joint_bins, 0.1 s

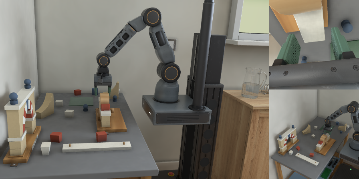R joints 0 16 123 -3 41 -88, 427 -4 123, 0 -3 -100, 100 1 0, 61. Torso joints 466. Base. Camera 504 1375 510, -18 -95 -25, -98 17 5

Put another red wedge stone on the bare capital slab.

136 131 122 114 128 123 147 128 128 128 128
